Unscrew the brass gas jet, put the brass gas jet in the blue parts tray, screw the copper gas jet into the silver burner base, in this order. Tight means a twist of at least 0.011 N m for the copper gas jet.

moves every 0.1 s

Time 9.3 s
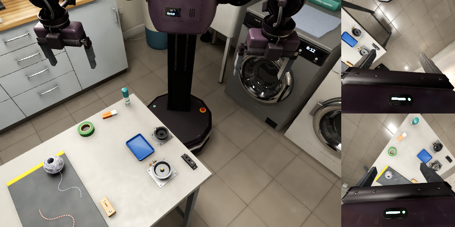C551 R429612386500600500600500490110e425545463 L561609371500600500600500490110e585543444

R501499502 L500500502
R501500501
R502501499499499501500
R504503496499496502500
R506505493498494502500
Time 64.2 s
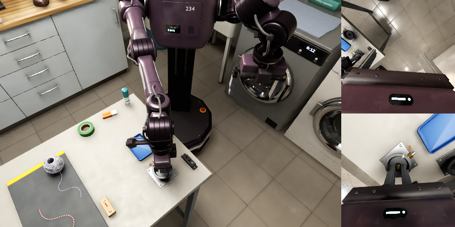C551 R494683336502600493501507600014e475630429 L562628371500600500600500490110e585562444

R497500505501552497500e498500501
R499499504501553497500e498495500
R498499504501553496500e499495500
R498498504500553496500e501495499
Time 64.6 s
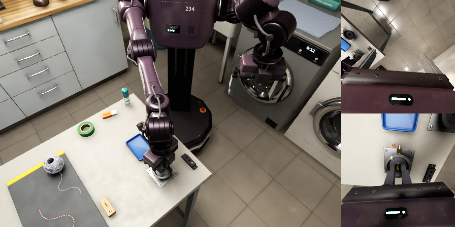C551 R494683336502600493573503569014e475631429 L562628371500600500600500490110e585562444

R498499505500553497500e500498498
R499499505501553497500e498497500
R498499504501552496500e497496500
R498499504500553496500e499497498
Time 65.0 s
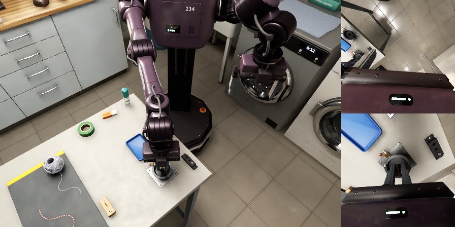C551 R494683336501600493600499496014e475631429 L562628371500600500600500490110e585562444

R498499504500553496500e500497499
R499499505500553496500e501496498
R499499504500553496500e500495498
R499499504501552496500e498495500
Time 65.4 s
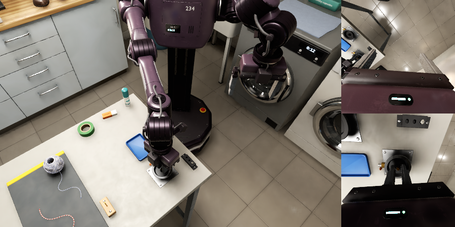C551 R494683336501600493566494425014e475631429 L562628371500600500600500490110e585562444

R498499504501553496500e497496499
R498499504501553497500e498497500
R498499505500553497500e500498500 Le496502497
R498499505500553496500e501497499
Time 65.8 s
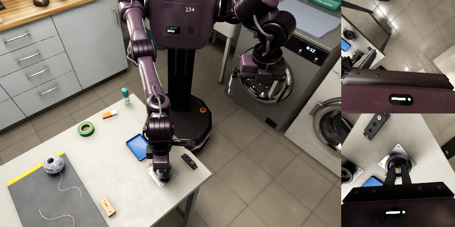C551 R494682336501600493491494401014e475631429 L562627371500600500600500490110e584563444

R499498504500553496500e499496500
R499500504501553496500e498497500
R498499504500541497500e499496499 Le496502497
R498499504500520499500e499497501
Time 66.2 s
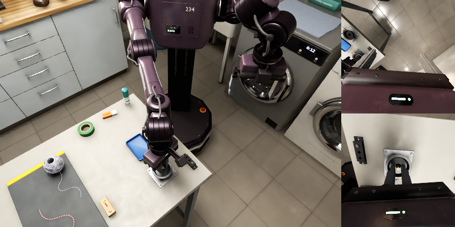C551 R494682336501600493432496427014e475631429 L562627371500600500600500490110e584562444

Re498496500
R498500505
hold
hold
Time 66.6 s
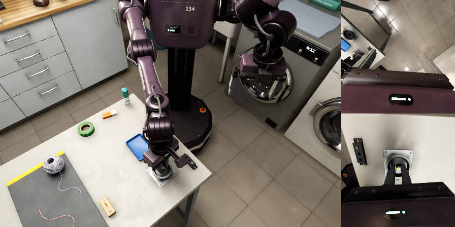C551 R494683336501600494431496428014e475631429 L562628371500600500600500490110e585562444

R498499504500500500494
hold
hold
R499498505499500500497
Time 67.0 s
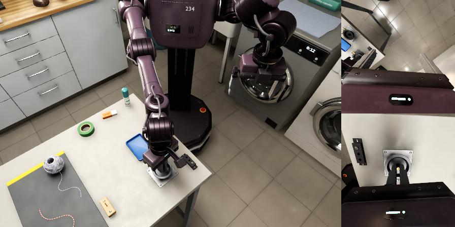C551 R494683336501600494431496428007e475630429 L562628371500600500600500490110e585562444

hold
hold
R499498505500488500497
R499498505500466502500
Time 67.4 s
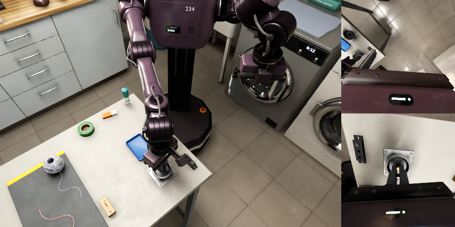C551 R494683336501600493441495419006e474632429 L562628371500600500600500490110e585562444

R499498505500451503500
R499498505499447503500
R499499505499447503500
R499499505499448503500e497488497
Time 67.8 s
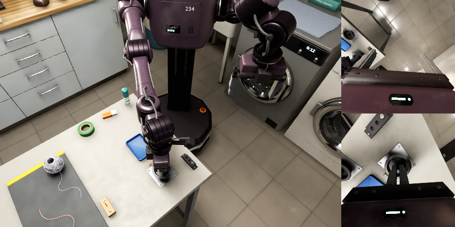C551 R494683336501600493517493402006e472630428 L562627371500600500600500490110e585562444

R499499505500448504500e501493500
R499499505499447504500e501498499
R499499505499447503500e499497499
R499499505500448503500e502497501
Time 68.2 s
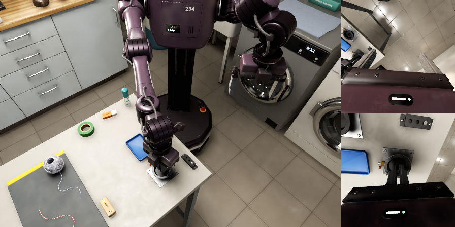C551 R494683336502600493583495444006e471629428 L562628371500600500600500490110e585562444

R499499505499448504500e500498500
R499499505499447504500e499496500
R499499505500447503500e501497501
R499499505500448503500e501497501
